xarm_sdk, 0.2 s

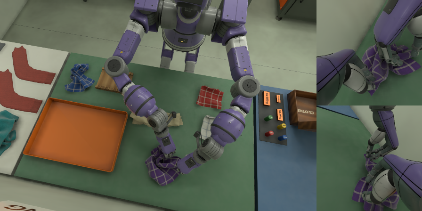R 624 23 55, 0 0 -100, 82 57 0, 24, tips 15 28 124, 21 66 125, 4 66 125, -12 67 122. L 692 102 60, 0 0 -100, -71 70 0, 0, tips 15 -36 125, 22 -50 126, 4 -51 126, -13 -47 122. Base. Camera 780 -17 971, -37 -5 -93, -19 98 2
right.set_servo_cartesian([624.0, 23.0, 54.9, -179.9, -0.3, 124.9])
right.set_gripper_position(209)
right.move_thumb(15.1, 27.5, 124.1)
right.move_index(21.0, 66.1, 125.0)
right.move_middle(4.0, 66.0, 125.2)
right.move_ring(-12.1, 66.9, 121.8)
left.set_servo_cartesian([692.4, 102.4, 60.0, 179.9, -0.2, -134.7])
left.set_gripper_position(0)
left.move_thumb(14.8, -36.5, 124.9)
left.move_index(21.6, -49.8, 125.5)
left.move_middle(4.4, -50.8, 125.7)
left.move_ring(-12.7, -47.1, 121.7)
base.move(0.0, 0.0, 0.0)

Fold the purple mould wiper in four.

right.set_servo_cartesian([625.4, 24.2, 40.5, -179.9, -0.2, 124.9])
right.set_gripper_position(207)
right.move_thumb(15.3, 27.5, 124.1)
right.move_index(21.1, 65.8, 125.0)
right.move_ring(-12.1, 66.8, 121.8)
left.set_servo_cartesian([692.5, 102.3, 60.0, 180.0, -0.2, -134.7])
left.move_thumb(15.8, -48.5, 121.2)
left.move_index(20.5, -42.6, 122.8)
left.move_middle(4.6, -46.8, 123.8)
left.move_ring(-12.7, -47.8, 121.7)
